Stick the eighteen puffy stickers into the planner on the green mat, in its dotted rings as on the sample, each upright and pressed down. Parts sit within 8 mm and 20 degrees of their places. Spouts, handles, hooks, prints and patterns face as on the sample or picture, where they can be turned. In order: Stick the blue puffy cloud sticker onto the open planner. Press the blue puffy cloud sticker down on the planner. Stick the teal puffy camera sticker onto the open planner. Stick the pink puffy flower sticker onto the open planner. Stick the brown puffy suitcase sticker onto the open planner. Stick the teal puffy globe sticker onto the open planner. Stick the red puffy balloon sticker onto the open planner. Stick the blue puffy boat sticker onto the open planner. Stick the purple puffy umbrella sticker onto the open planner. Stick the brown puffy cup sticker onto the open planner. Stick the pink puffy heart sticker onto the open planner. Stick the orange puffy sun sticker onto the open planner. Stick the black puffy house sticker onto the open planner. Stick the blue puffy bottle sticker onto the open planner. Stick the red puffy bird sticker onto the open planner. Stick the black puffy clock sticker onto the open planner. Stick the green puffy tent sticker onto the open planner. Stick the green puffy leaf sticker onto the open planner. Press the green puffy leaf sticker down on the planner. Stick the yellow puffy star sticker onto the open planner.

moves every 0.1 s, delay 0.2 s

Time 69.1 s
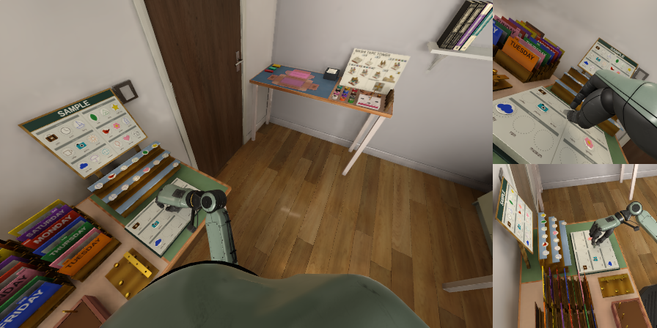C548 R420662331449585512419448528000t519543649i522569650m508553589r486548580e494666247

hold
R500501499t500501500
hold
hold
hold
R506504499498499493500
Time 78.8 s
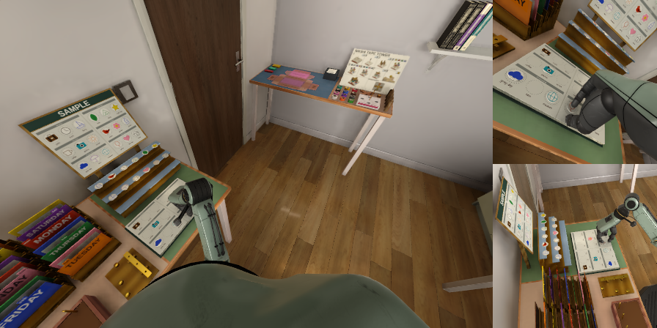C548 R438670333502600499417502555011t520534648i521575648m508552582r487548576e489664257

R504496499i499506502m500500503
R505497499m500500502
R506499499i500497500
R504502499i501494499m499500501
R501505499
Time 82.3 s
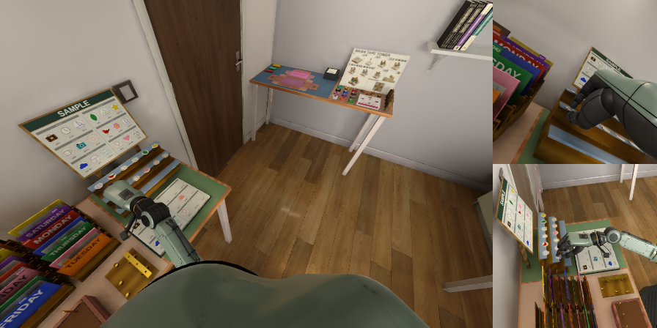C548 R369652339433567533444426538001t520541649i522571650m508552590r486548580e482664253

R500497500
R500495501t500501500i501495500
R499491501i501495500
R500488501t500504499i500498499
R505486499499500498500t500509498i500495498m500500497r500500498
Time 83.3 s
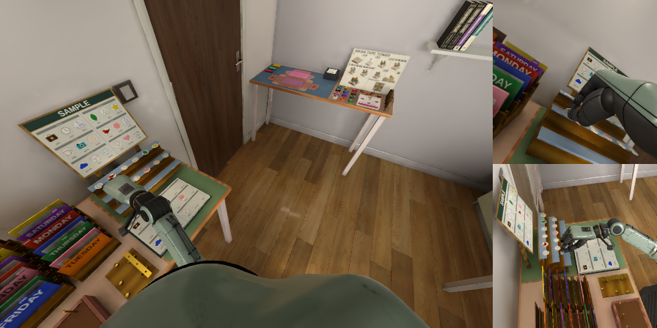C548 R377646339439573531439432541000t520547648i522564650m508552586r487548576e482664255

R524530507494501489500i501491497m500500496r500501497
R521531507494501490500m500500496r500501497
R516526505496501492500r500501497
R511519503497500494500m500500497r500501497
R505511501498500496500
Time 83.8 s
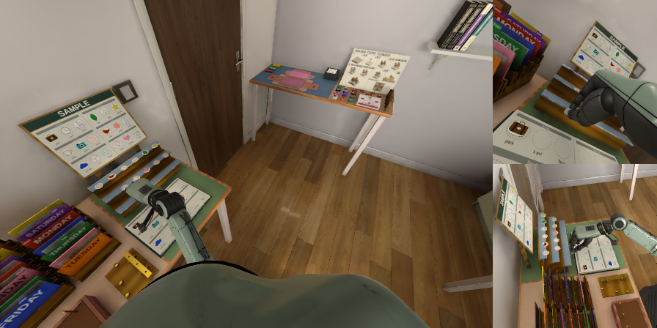C548 R391661342455586524429449549000t520547648i522563650m508553579r486549571e485665254

Rm500501498r500501498
hold
hold
hold
hold
hold
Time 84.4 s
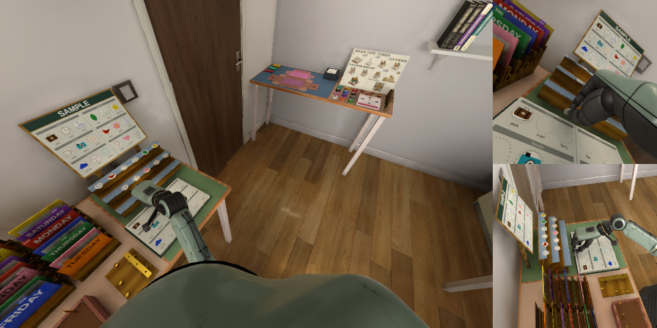C548 R393665342459588522427453550000t520547648i522563650m508554576r486551567e486665254

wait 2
R506504498497500494500t501505499i501495499
R512508495494500488500t500501500i500499500
R513508495493500486500t500499500i500501500
R512506496492500485500
R510506497491500484500t500499500i500501500
R508505497492500484500i500502500
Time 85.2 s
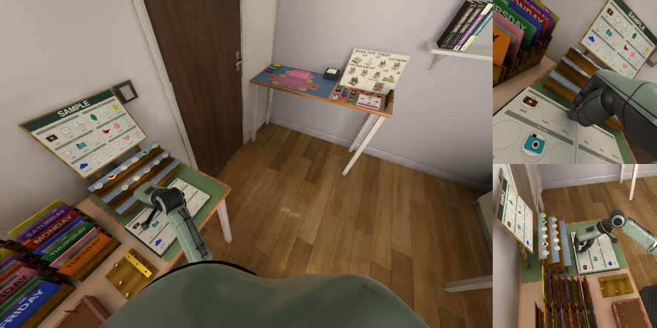C548 R399668340474595514420470553000t519546649i522564650m508554576r486551567e483664257

R504504498492500486500
R502504500493500488500t501500499
R500504500496500492500i500500499
Rt500499499
hold
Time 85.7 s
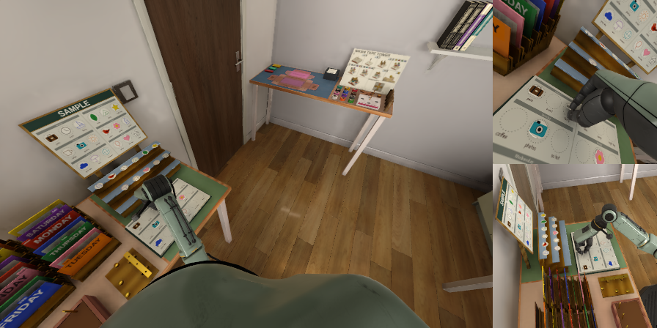C548 R402670339498600501417498555000t520545648i522566650m508554576r486551567e475660267

hold
R502504499499500499500t500498500i499503500m500499510r500498508
R503504499499500498500t500497501i499504501
R504503498499500498500t500494501i499506501
R504503498499500498500t500493501i499508501r500499506
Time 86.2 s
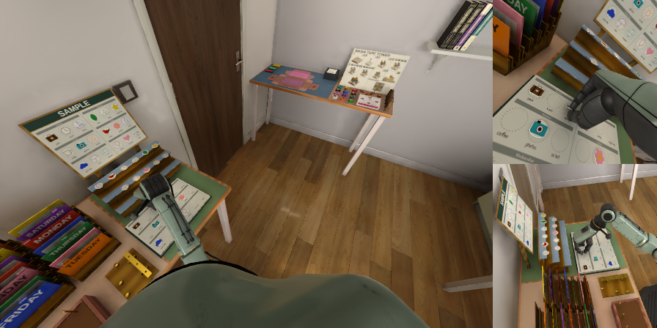C548 R402670338500600500417500555000t520544647i522568649m508552582r487549572e474659268

R503504499499500498500t500494500m500500503
R502503499i499505500m500500503
R504500499499500499500i499505501
R506497499m500500501
R506497499m500500501
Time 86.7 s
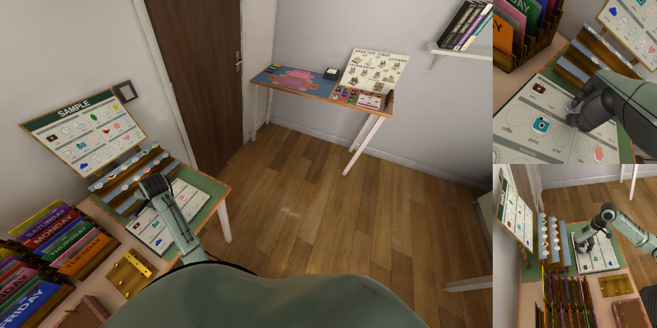C548 R404670337502600499417503555009t520536648i521575650m508553589r487548579e473659268

R505498498i500499500
R503502498i500498500
R501505500
R500506501
R501507500
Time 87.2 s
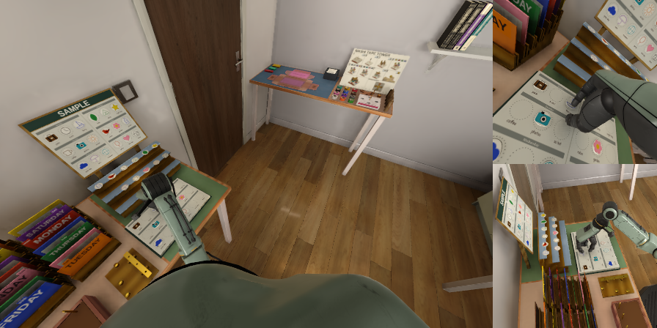C548 R407669336503600498417503555010t520536648i521577650m508553590r487548580e475660268

R501507500
hold
hold
hold
R501499500501498503500t500502500i500497500
R500490501502497508500t500504500i501496500
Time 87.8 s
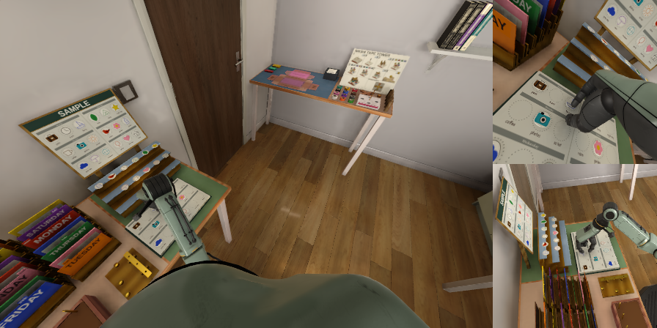C548 R406670337501600499417502555009t520536648i521575650m508553590r487548580e475660267

R497483503503496512500i501495500
R495481503504494514500t500503500i501496500
R493481504505494515500t500503500i500497500
R491482506505494516500t500503500
R489484508505494517500t500501500i499500500
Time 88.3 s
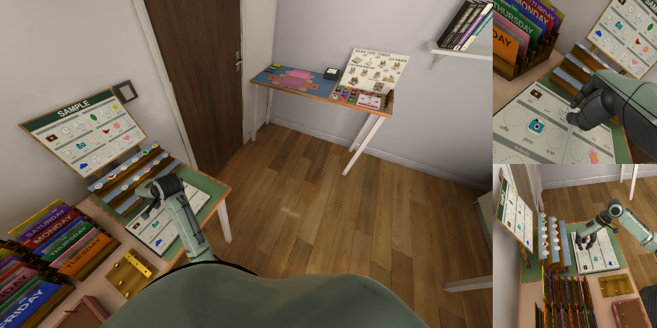C548 R404662338482598504414483548002t520540648i522570650m508553590r487548580e479661266

R488486509505494518500i500499500m500500499r500501499
R486488509505494518500i500500501m499500500r500501500
R485490509505494517500i500499500m500500499
R484492510505494517500t499501500r500500499
R483494511505494517500t499502500i500500499m500500501r500500501
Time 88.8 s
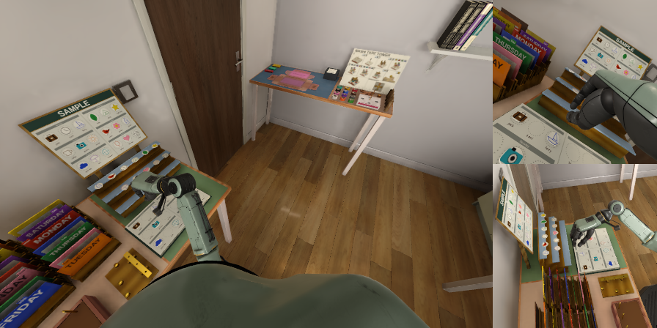C548 R396654343451587509420452535000t520541648i521569651m508553589r487549579e483662265

R482496511506494517500i500501500m500500501
R482498511505494517500
R484501510504495515500
R486503509504496513500
R485505509503497510500
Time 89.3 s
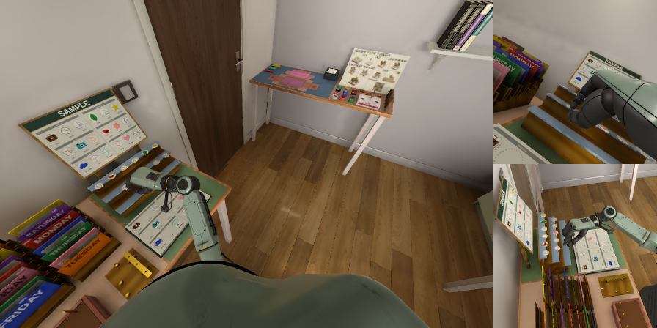C548 R385650348426567509436426520000t519543648i522569650m508553590r487549580e483661267

R484507509502498506500
R489505505501499503500
hold
hold
hold
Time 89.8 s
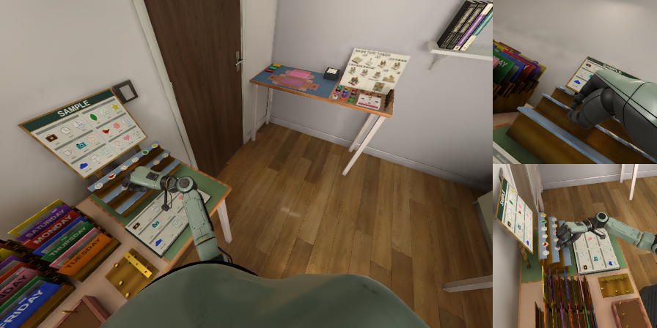C549 R378652352418556508445417514000t519543648i522569650m508553590r487549580e480659272

R498500500
R496500500
R496497500
R497493500
R498493500
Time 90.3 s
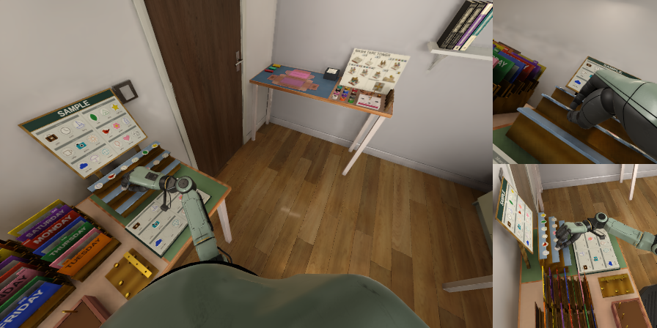C548 R377652352418556508445418514000t519543648i522569650m508553590r487549580e479659272

R499495500t501501500
R500493500
R501490499t501504500
R506489495500500498500
R512488490499501496500
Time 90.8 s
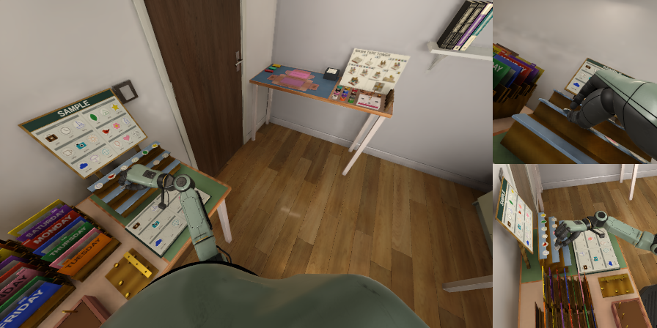C548 R376648352418556508445418514000t519543649i522569650m508553590r487549580e479659273

R520491482499502493500
R527496474499503491500
R531502469498503490500
R532508468498503490500t500499500
R531513469498503489500
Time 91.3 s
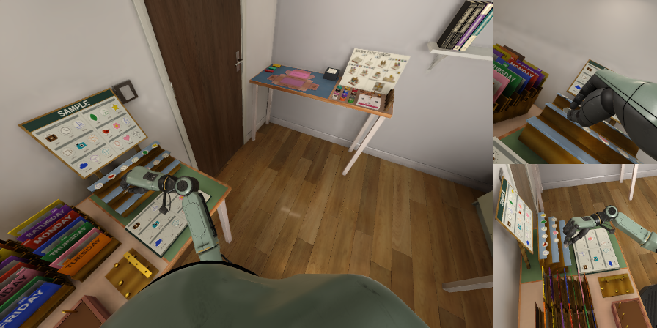C548 R387645343425565510437425518000t520545649i522569650m508553590r487549580e483662266

R530516469498503489500
R529519469498503489500
R528522469497503489500
R527523471497502489500
R525523474498502489500t500499500
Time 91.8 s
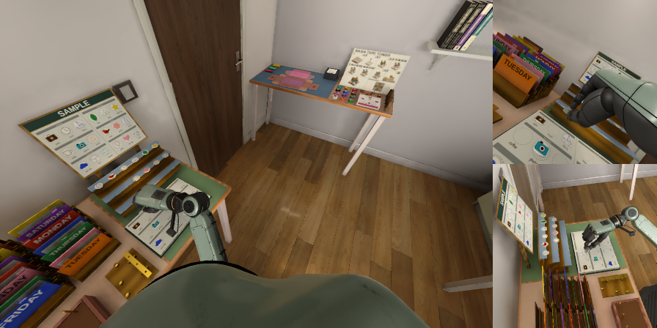C548 R404653326440579512425439525000t520544649i522569650m508553590r487549580e492666248

R520521479498502491500t500499499
R513517485499501494500
R507510493499501496500
hold
hold
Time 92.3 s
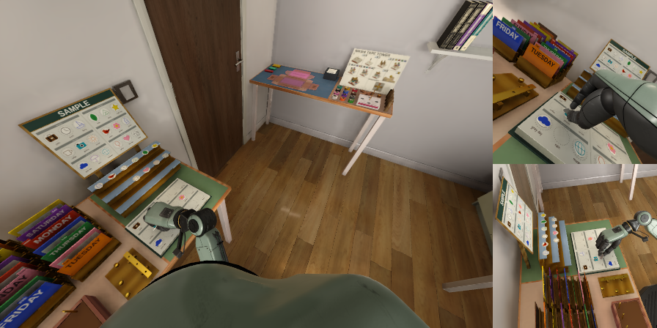C548 R416664314454588512417452530000t520543648i522569650m508553590r487549580e498666232

hold
Rt500501501
R501501499500499499500
R506504499499499494500
R512508499497500488500
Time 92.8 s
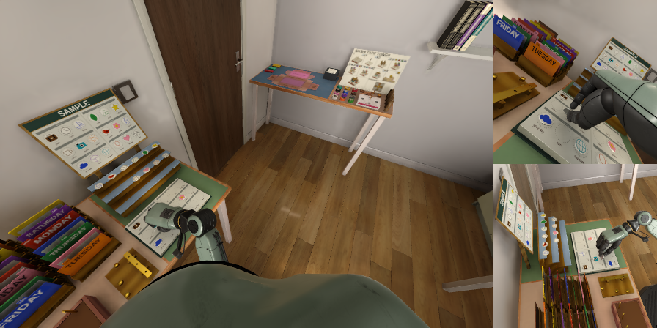C548 R416665314455588512417453531000t520543648i522569650m508553590r487549580e499666232

R513508499496500485500
R512506499496500484500
R511505499496500483500
R508504499495500482500
R504504500495500484500t500499500
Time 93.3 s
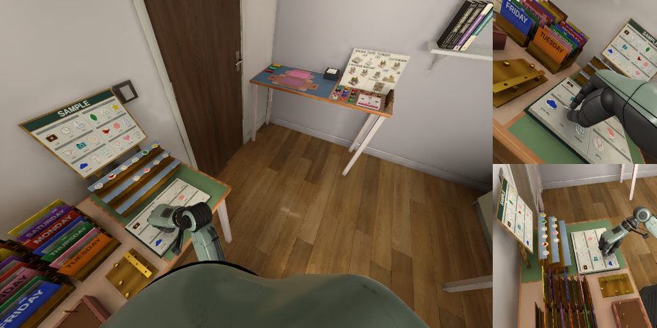C548 R423669313477597506408476532000t520544649i522569650m508553590r487549580e496666238

R501504500497500487500
R500503500498500492500
R501504500499500496500
hold
hold
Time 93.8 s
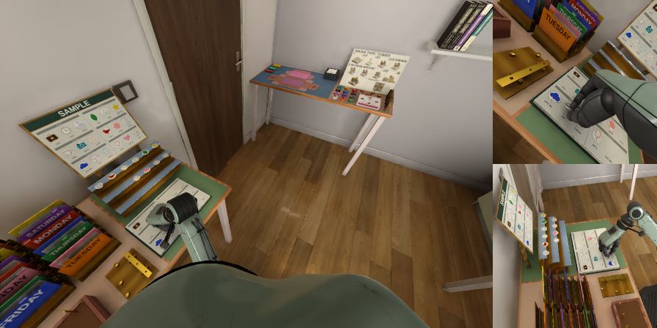C548 R425670313499600500406499533000t520544649i522569650m508553590r487549580e490666249

hold
hold
R502504500499500498500t500499500i500501500
R504504499499500497500t500495500i499505500
R504504499499500497500t500493500i499508499
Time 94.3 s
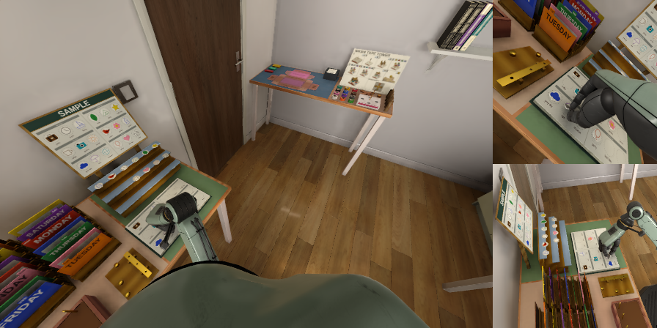C548 R425670313500600500406500533000t519543649i522570650m508553590r487549580e490666249

R504504499i498507499
R505501499t500497500i499505499
R506498498
R505497497i499501500
R505498497i500499501
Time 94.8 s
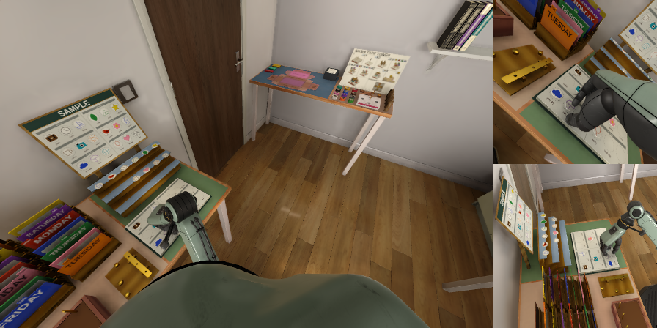C548 R428669312503600499406503533010t519536649i520578649m508553590r487549580e490666250

R503502498i500498501
R501505499
R500506500i500498500
R500507500
R500507500499500499500
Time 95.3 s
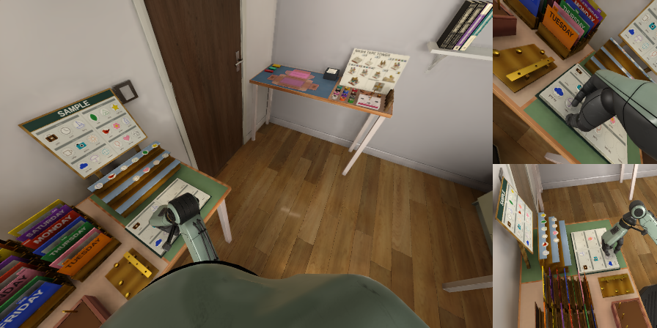C548 R429670311502600499406502533010t519536649i521577650m508553590r487549580e490666248

hold
hold
hold
R501498500500499503500t500504500i500498501
R499490502501498508500t500506500i500496501
R492481511502498512500i501494500
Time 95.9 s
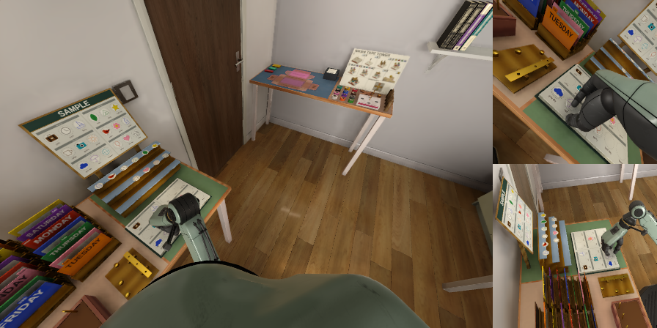C548 R429670312501600500406502533009t519536649i521576650m508553590r487549580e491666248

R485477521503498514500t500502499i501496499
R479479528503498516500t500502499i500497499m500500499r500500499
R476482532503498517500t500501500m500499500
R475485533503498518500t500499500m500500499
R475487533503498518500t500499500m500500499r500500499
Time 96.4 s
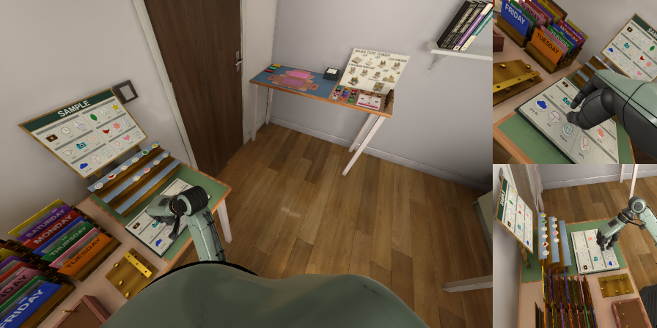C548 R422660319479598503407479529001t520542648i522570650m508553590r487549580e490665252

R474490534503498517500t500500499m500500498
R473491535504498518500t500501500r500500499
R473493535504498518500r500500499
R474495535503498518500
R473496535503499518500
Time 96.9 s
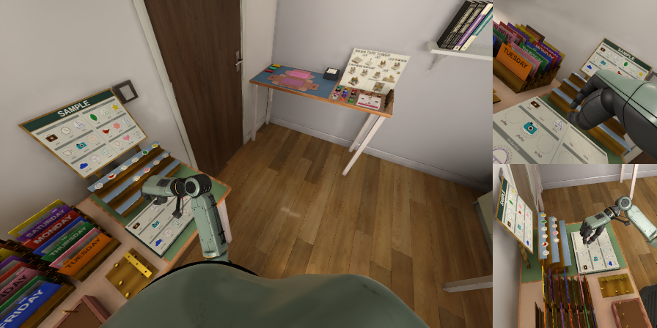C548 R407653338448586506417449523000t520542648i522569650m508552588r487549579e487663263

R473498534504499517500
R475501531503499516500
R478504528503499514500
R482507522502499510500
R486508516501500506500
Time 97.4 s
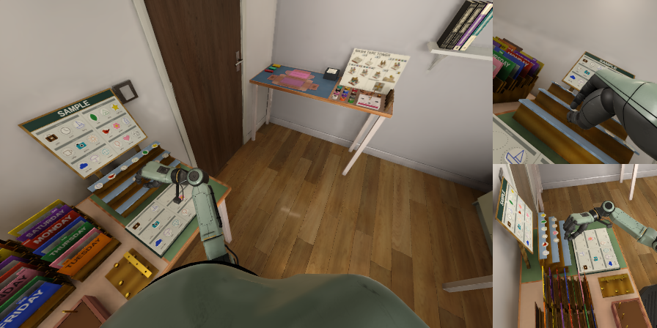C548 R391650357424565507437424517000t520542648i522569650m508552588r487549578e483659275

R492505509501500503500
hold
hold
R501500499500501500500
hold
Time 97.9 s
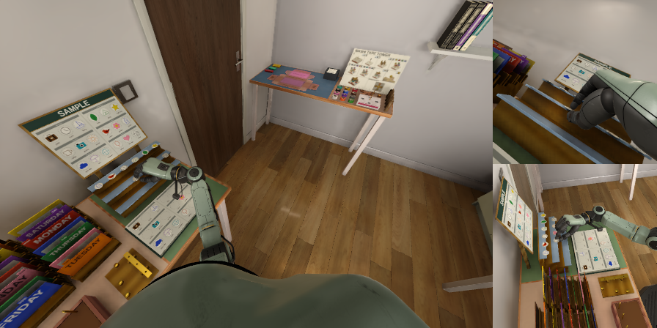C548 R385652365417556508445417514000t520542648i522569650m508552588r487549578e480655281

hold
R497500500
R496500500
R496497500
R497494500
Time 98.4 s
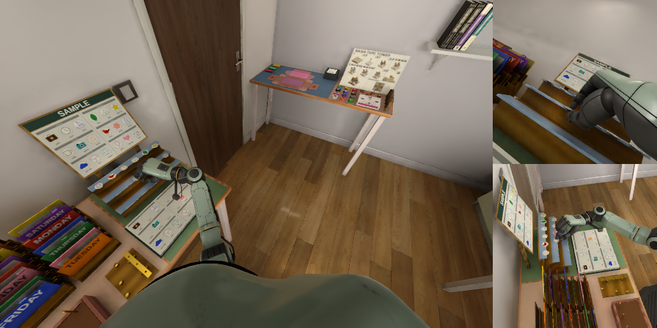C548 R385652364417556508446417514000t520542648i522569650m508552588r487549578e480656281

R499493500
R499495500
R500493500
R501489499
R504487494500500498500
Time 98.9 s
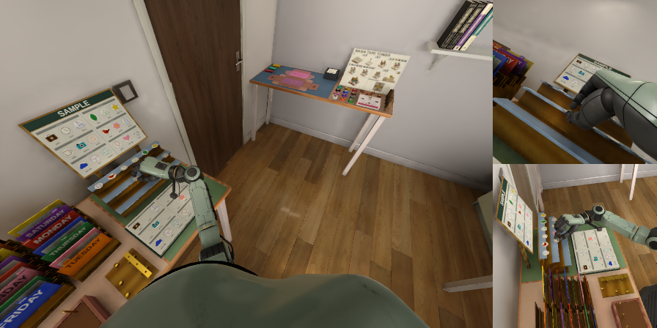C548 R383650364418556508445418514001t519540649i522569650m508552588r487549578e479655281

R507488486499501496500
R510492474499502493500
R511496464499503491500
R510503459498503490500
R508508457498503490500
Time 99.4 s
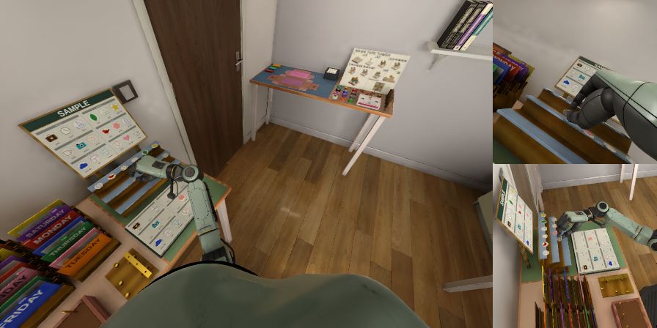C549 R386645358421561509441421516000t520542648i522569650m508552588r487549578e481658276

R508513457498503489500
R507516457498503489500
R506519459498503489500
R505520460498503490500
R505522462498502490500
